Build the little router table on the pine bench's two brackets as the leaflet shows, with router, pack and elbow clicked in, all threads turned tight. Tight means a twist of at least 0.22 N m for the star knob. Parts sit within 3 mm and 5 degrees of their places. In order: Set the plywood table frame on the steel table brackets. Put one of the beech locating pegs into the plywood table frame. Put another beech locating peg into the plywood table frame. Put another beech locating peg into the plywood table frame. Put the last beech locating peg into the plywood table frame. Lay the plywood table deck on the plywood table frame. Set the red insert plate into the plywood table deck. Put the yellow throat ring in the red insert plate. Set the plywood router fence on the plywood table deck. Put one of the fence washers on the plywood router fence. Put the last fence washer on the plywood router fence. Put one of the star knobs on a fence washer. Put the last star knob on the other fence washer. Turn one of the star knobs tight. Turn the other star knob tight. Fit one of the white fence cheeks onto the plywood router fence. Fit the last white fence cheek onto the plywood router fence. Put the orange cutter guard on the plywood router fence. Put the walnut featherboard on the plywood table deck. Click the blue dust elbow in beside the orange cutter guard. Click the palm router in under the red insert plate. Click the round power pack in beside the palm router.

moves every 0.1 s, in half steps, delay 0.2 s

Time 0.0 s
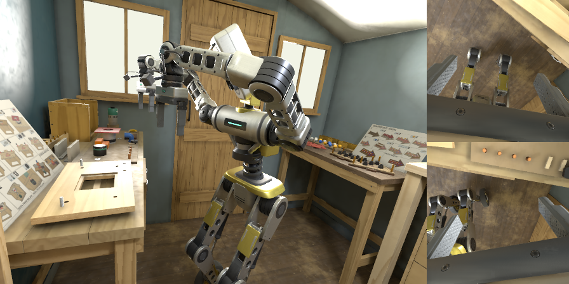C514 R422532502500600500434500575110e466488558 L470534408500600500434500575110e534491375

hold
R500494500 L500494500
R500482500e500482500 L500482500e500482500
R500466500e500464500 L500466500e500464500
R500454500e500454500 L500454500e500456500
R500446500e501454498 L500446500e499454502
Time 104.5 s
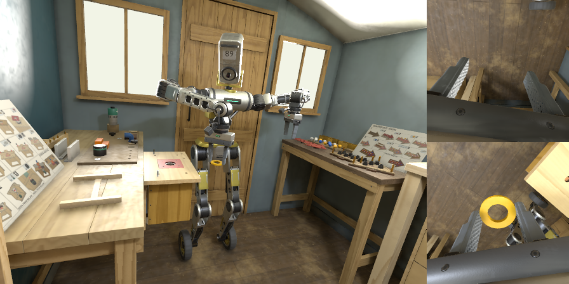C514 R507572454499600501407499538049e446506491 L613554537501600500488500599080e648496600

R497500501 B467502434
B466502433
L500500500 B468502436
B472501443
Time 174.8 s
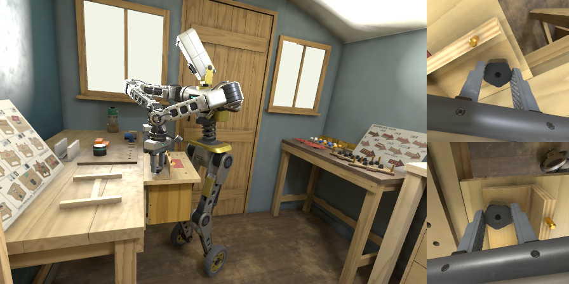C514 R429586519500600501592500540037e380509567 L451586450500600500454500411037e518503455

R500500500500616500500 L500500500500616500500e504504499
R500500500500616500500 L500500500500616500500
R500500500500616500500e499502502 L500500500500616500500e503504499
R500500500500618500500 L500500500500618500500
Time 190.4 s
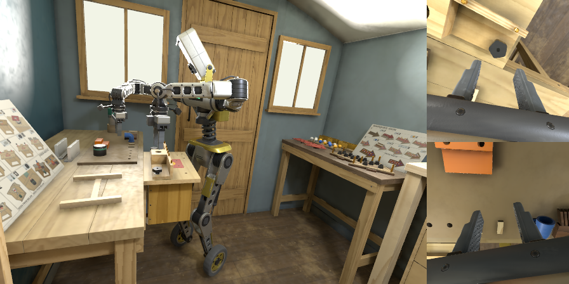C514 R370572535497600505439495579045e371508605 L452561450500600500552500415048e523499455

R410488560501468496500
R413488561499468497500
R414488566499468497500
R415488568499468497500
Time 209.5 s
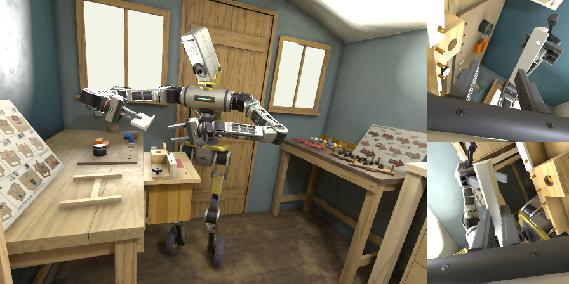C514 R427539475593534512464592514011e373521540 L456551477401511507488404475052e580550494

L457474502491478552500
L458480498490478541500
L467484497492480529500
L482490498495488515500
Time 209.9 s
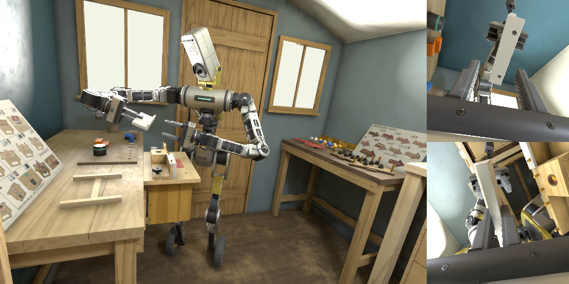C514 R427539475593534512465592514011e373522540 L448545477404473493528405483052e563576514

L494498500498496506500
hold
L499500502
hold
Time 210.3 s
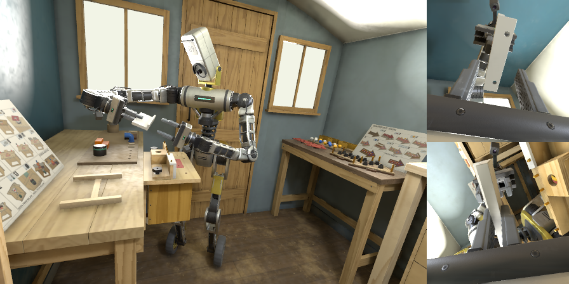C514 R427539475593534512465592514011e373522540 L446544477407466488535407486052e556581520

hold
L480494497
L460486495503498499500
L454484493
L461486495
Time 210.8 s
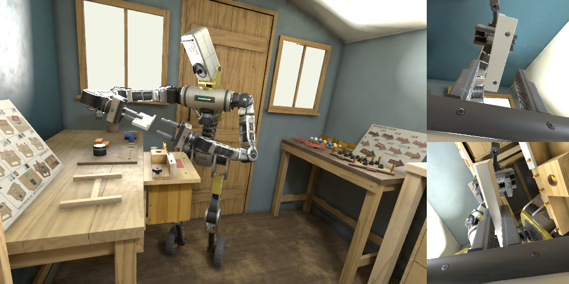C514 R427539475593534512465592514011e373522540 L443543477407466488535407486052e553580517

L466488495
L468488495
L480494495500498500500
L494498500
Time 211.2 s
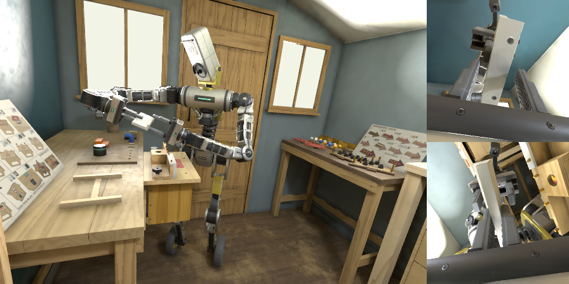C514 R427539475593534512465592514011e373522540 L434540475407467487535407486052e547578513

hold
hold
hold
L500500500500500500460
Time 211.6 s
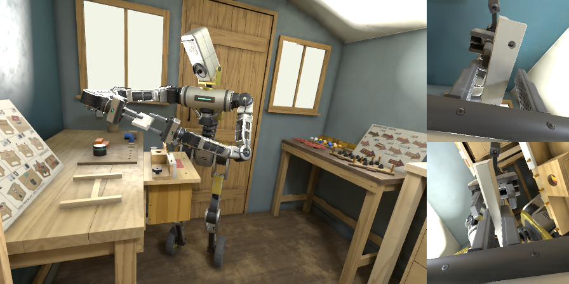C514 R427539475593534512465592514011e373522540 L432539475407467486535407486052e546578513

L500500500500500500460
L500500500500500500463
hold
hold
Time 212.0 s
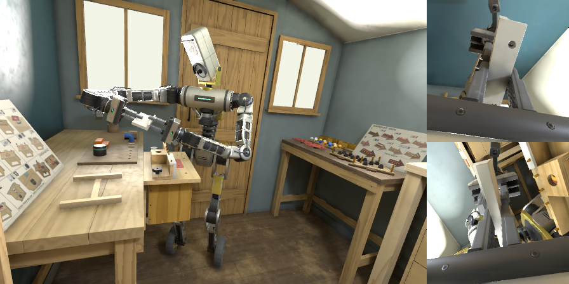C514 R427539475593534512465592514011e373522540 L432539475407467486535407486027e546578513

hold
R500500500498500499527
hold
R500500500500500500500
hold
R485494499
R461486495
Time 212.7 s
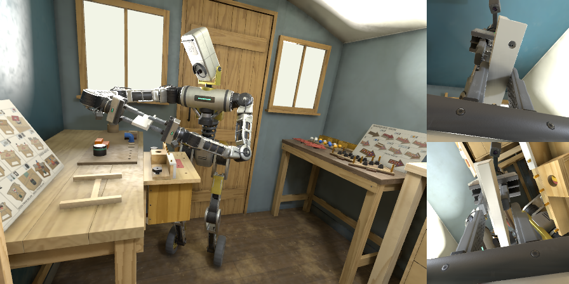C514 R427539475593534512465593514038e373522540 L432540475407467486535407486027e546578513

R436482495502506507500 L515506501499504497500
R419484502507516517500 L540518505496508494500e546496497
R411494518514528528500 L566528512488518485500
R412512535519536536500 L582534520481530470500
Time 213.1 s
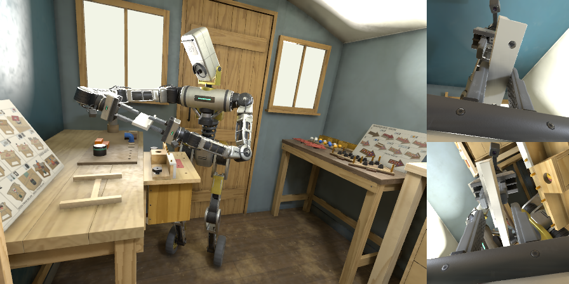C514 R417537474592537510462591516038e372519542 L435541475406468488533407486027e551577512

R412526548522540541500 L582532526480536455500
R414534553521540543500 L573524534478532446500
R417538558521540543500 L558514539478526440500
R418540561523538544500 L547510542479518438500
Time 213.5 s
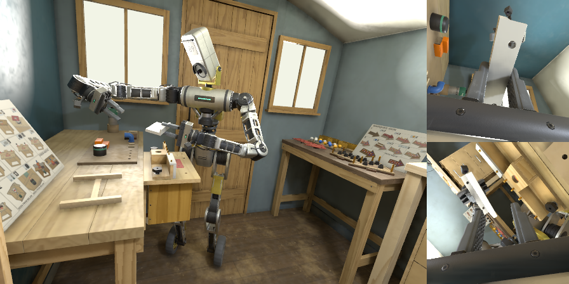C514 R398540482579561493447574541038e366514559 L451548480401493512506400494027e573562500

R420542561523538544540 L536510542480510436500
R422544562523538544540 L528510541482502435500
R421548564523540544533 L520510541485494433500
R423550564523540544500 L512512540487488434500
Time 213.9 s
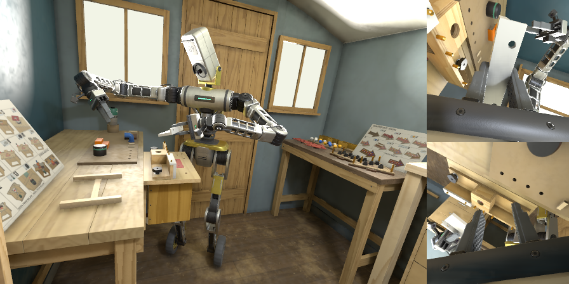C514 R380549495552584486443546568069e364513575 L461550489411541520461409511027e580535487

R428552562524538542500 L506516538490482437500
R436552556522534539500 L502520537494476439500
R451550544519530536500e503502516 L498528535497470440500e383428472
R469548529516522529500 L494534536501466441500
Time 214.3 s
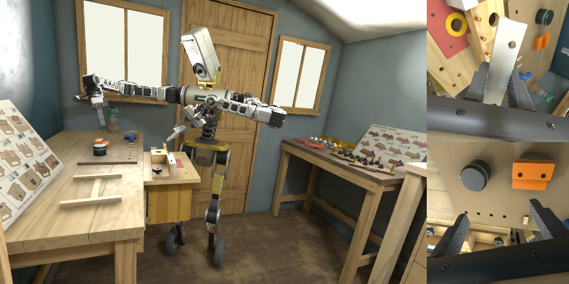C514 R364559509519598491456516588086e365513586 L463553498439579507422439512027e564518478

R485534514511514518500 L492538535505464442500
R496516505 L488540534507462448500
L488538530509462456500
L490534524509468467500
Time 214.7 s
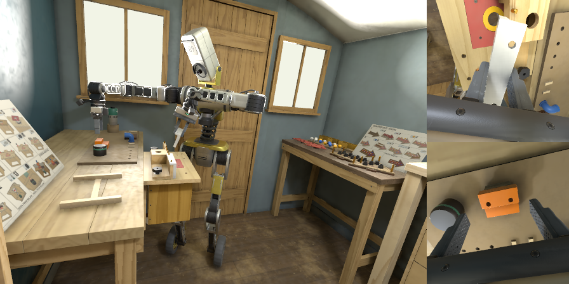C514 R358568515500600500468500595086e365513586 L462561505478598498403478489027e536508477

L492524516506478481500
L496510507503490492500
hold
hold
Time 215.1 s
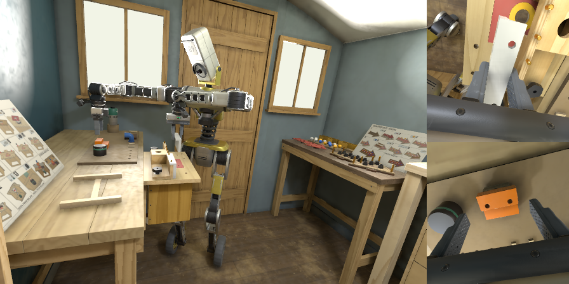C514 R358568515500600500468500595086e365513586 L460567510500600500405500469027e525509480

hold
R496528499 L475514511
R496554499 L450528521498500499500
R496562501 L441532524
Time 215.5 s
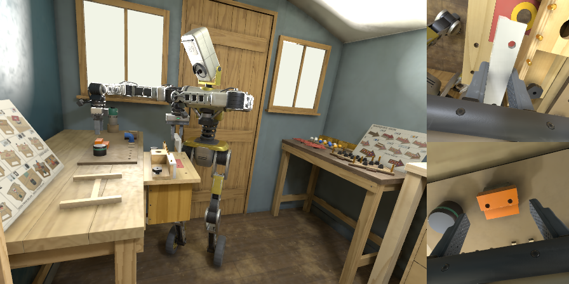C514 R358572514500600500468500595086e365514586 L456569511500600500405500468027e523510480

R497550501 L449528520
R500528500 L465522509
R502510501500502500460 L478516501
R500500500500502500460 L490514499499500502500
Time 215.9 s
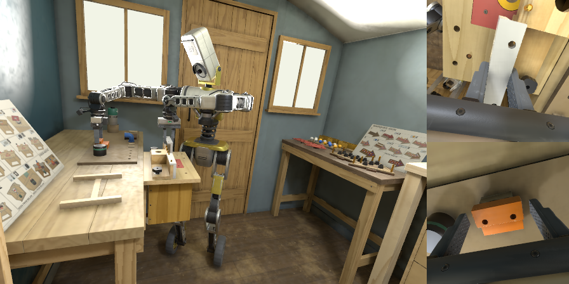C514 R358581515500600500468500595086e365514585 L447575514501600499405500468027e512513485

R500498500500500500460 L498512499
R500498500500500500490 L500512500
R500498500500500500490 L500512500
R500500500500500500490 L500516500
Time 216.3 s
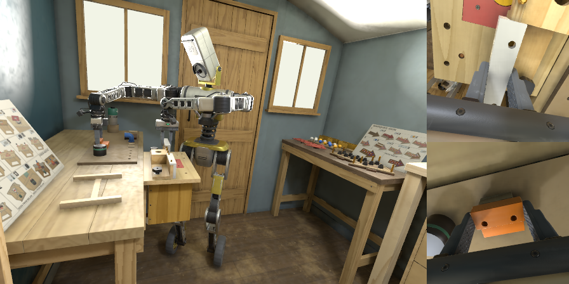C514 R358581515500600500469500595067e365514585 L446578514500600499405499468027e512515485

R501498498 L500516500e497500501
R500488500 L500510500
R500476500
R500472500 L500500500
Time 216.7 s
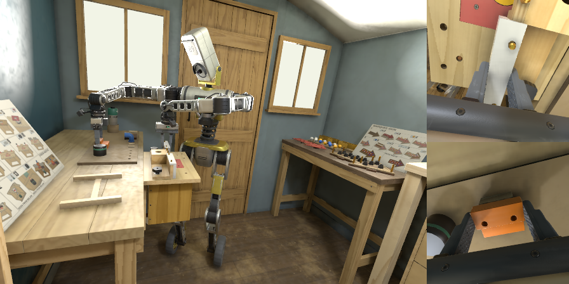C514 R358580514500600500469500595067e365514585 L446581514500600499405500468027e511515486

R500474500
R500484500
hold
hold
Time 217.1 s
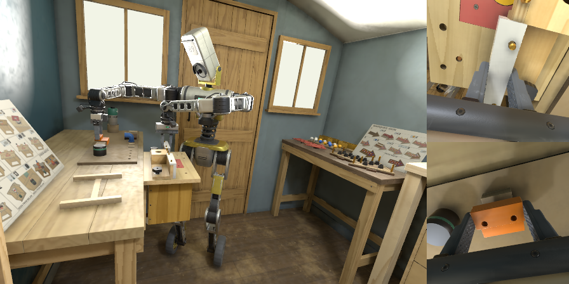C514 R358575514500600500469500595067e365514586 L446581514500600499405499468027e511516486

hold
hold
L500500500500500500515
hold
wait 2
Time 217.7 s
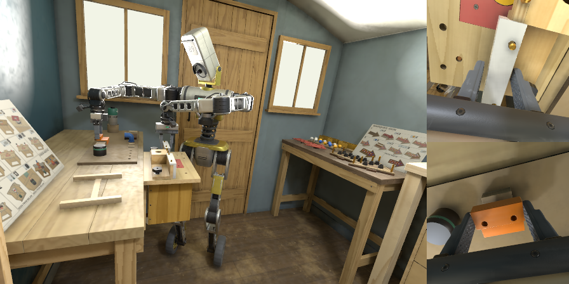C514 R358575514500600500469500595067e365514586 L446581514500600499405500468042e511516486

R515496494
R539488484498500499500
R564482473
R583478467498498499500
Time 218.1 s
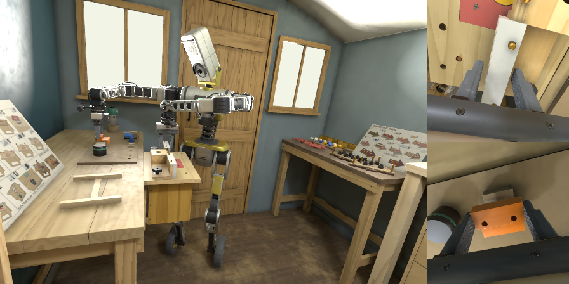C514 R361574513500600500469500595067e365514585 L446581514500600499405500468042e511516486

R594478467 L500484500
R598478468e497496454 L500454500e501492498
R599478470e497494448 L520442492e523470489
R599478470e501494441 L554450478502500501500e520474492
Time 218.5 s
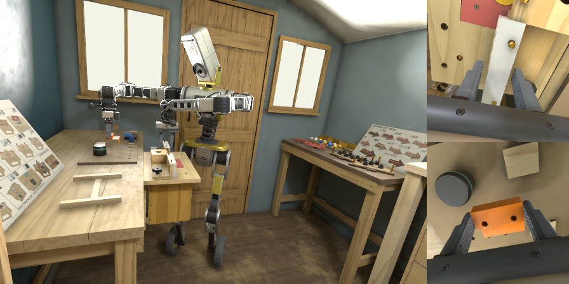C514 R381569506500600499468501595067e364514577 L446576514500600499405500468042e512514485

R601480471e504498434 L584464465e586474466
R601482471500498500500e508498427 L598476460503500503500
R600482473e514498422 L600484460
R600482475e522494419 L598486460
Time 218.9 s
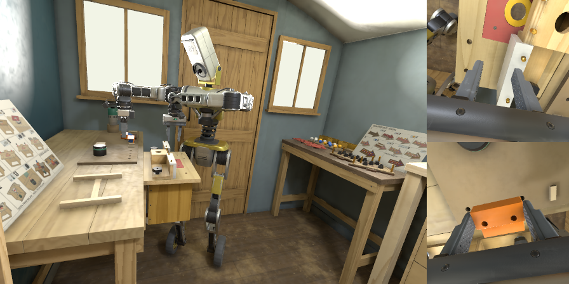C514 R402565499500600499467501595067e365513562 L461568508499600500405499468042e528509479

R600486475e527490416 L600490460
R601488476 L600492460501500498500
R603490476 L600492460
R601494476501500498500 L600492460
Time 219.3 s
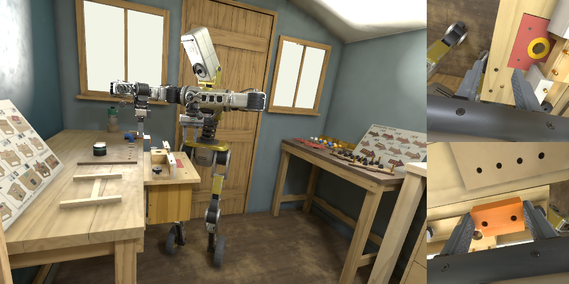C514 R424562494500600499467501594067e371512543 L483565499499600500405499468042e552508477

R599502477503500499500 L601492458
R596510478 L599492458
R577522484 L596492459
R548534491 L593494462499500497500
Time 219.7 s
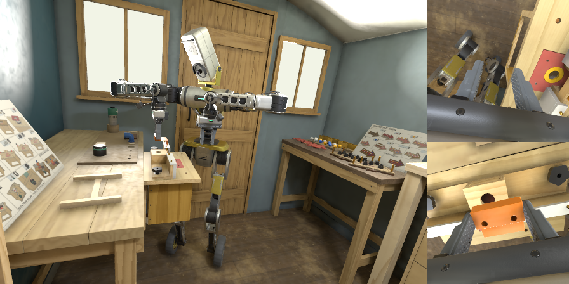C514 R446562489500600500467500594067e383512525 L505564490499600501405499468042e577508483

R520532496501502498500 L583494467
R505516498 L566494474498500499500e559498544
L544494483498500499500e538496530
L519498494e513494513
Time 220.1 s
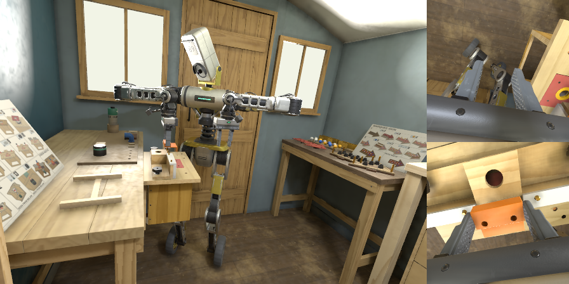C514 R452567487500600501468500595067e388515520 L524562482499600500405499468042e594509493

Re498496499 Le499496502
hold
hold
hold
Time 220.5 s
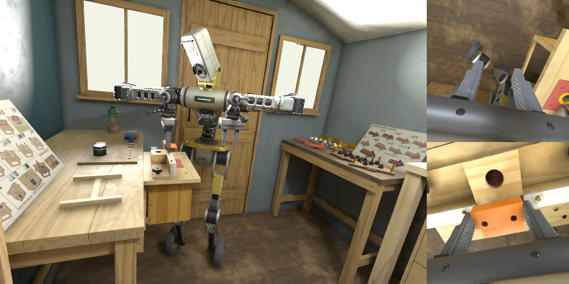C514 R452567487500600500468500595067e388514520 L525562482499600499405499469042e596508495

hold
hold
R499502502
hold
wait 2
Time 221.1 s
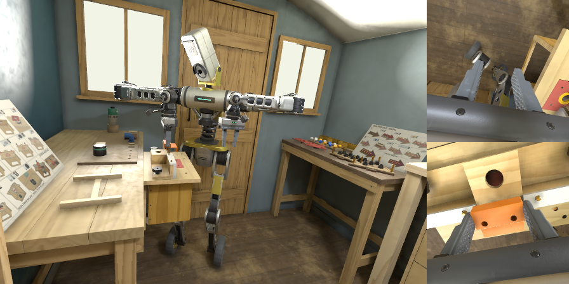C514 R452568488500600501468500595067e388514520 L525562482500600499405499468042e596508495

R497512501497502501500
R495524502497504503500
R497526503
R500520500
R500520500
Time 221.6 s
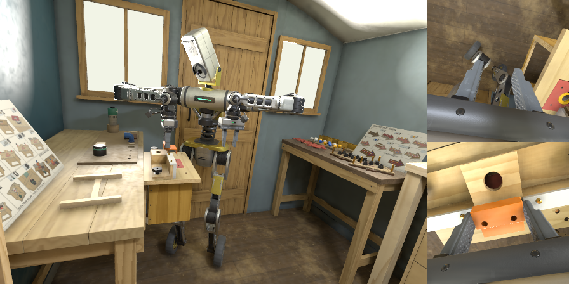C514 R451571488499600499469500595067e387516521 L525562482500600499405499468042e596508495

R500518500
R500510500
hold
R500500500
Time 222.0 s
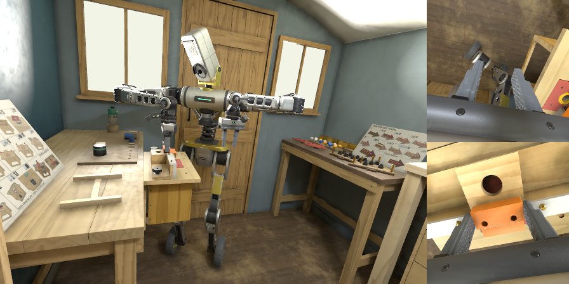C514 R451575488499600499470500595067e387518521 L525562482500600499405499468042e596508495

hold
R500500500500500500517 L503498499
L516484495
L532466492
L545452492
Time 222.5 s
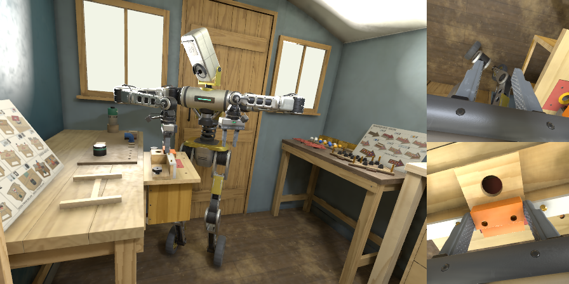C514 R451575488499600499470500595084e387518521 L526560482500600499405499468042e597508496

L552444490
L553444488
R500496500 L548448489
R503474499 L541456493
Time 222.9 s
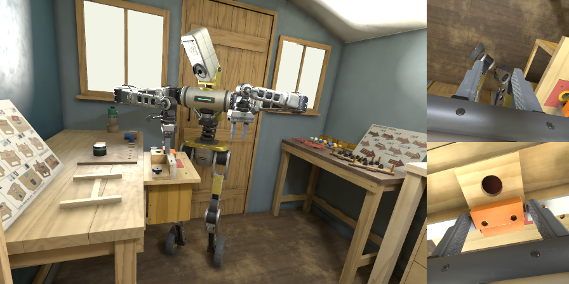C514 R452575488499600499469500595084e387518521 L537549479499600499405499468042e604506504

R511452498 L532468494
R542450493 L516482495
R573458489499500502504
R587462486
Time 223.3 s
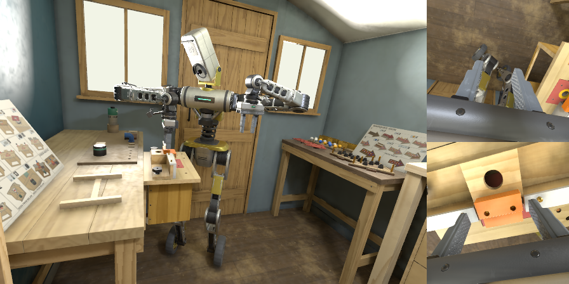C514 R455567487499600499470501595084e390514518 L543542478499600499405499468042e607505508

R586464485500500500500
R567468485
R546474484e541480480
R525484489
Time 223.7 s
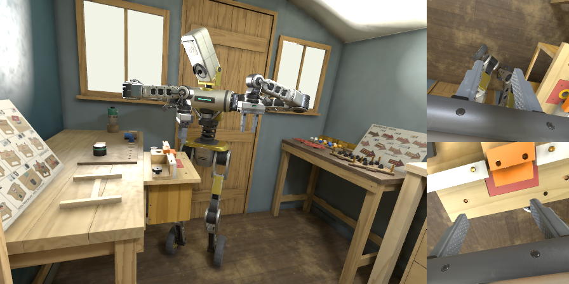C514 R473559484498600499469500595088e405510508 L544542478500600499405499468042e607505507

hold
hold
L500500500
B500500499
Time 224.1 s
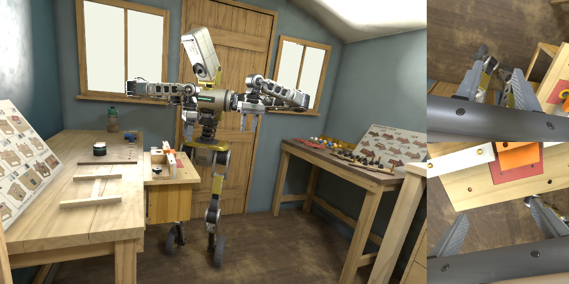C514 R476557483498600499470500595088e409508507 L543542478500600499405499468042e607505508

B499500493
B499500481
B498500468
R498500499 B496500456
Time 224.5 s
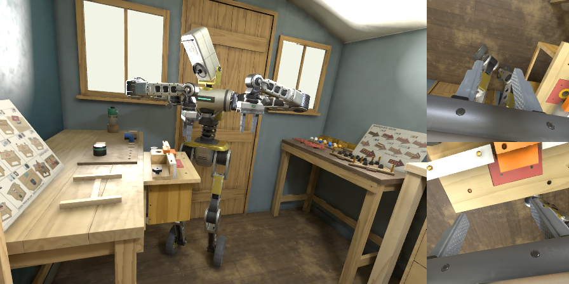C514 R474557484498600499472501596088e407508509 L541542477499600499404499471042e606505505

R498500499 L498500499 B495500445
B495500436
R497500501 B495501429
L498500499 B494501426
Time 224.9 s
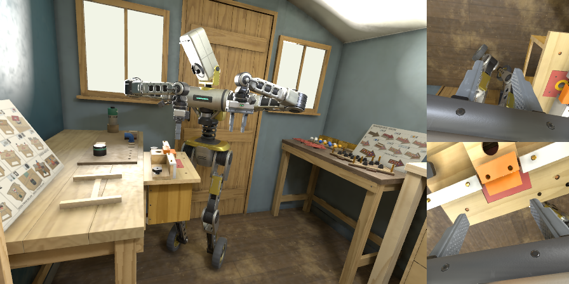C514 R460557490498600499487501599088e398508526 L525542473499600499401499486042e594505490

B494500425
B494500426
B494500429
B495501435
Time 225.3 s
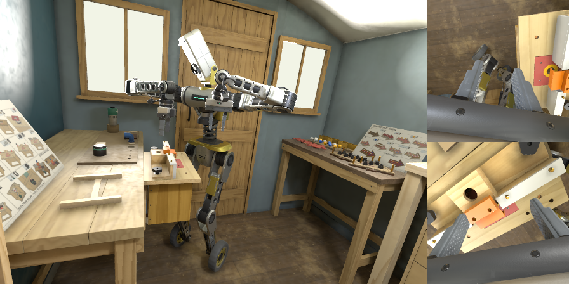C514 R442557503498600500510501600088e390508551 L502542471499600500400499509042e573505473

B496500444
B496500455
R501500498 B497500466
L502500501 B498500479
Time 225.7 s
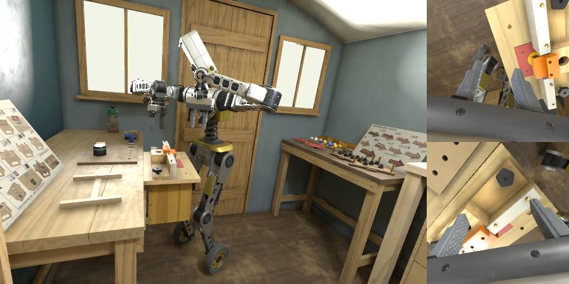C514 R431558515498600500527501596088e388508572 L485542474499600500403500526042e555505463

L503500499 B499500492
R501500498 L503500499 B493500499
B482500499
B469500497
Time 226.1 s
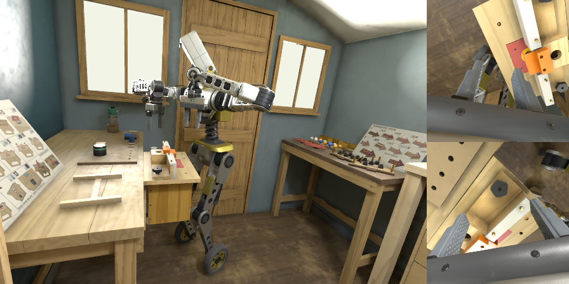C514 R430558518498600500531500595088e389508577 L482542475499600500404500530042e551505462

B458500496
B449500495
B442501494
B437501494
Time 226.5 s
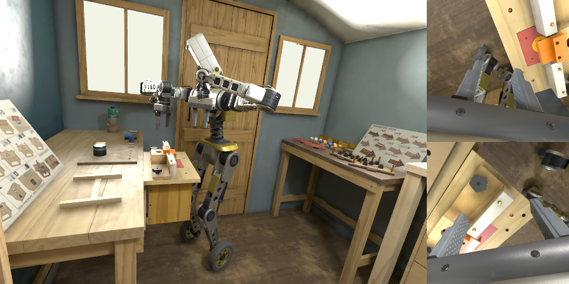C514 R442558530498600500532500595088e402508589 L494542486499600500405499531042e563505473

L502500501 B435500494
B435500493
B438500493
B443501494
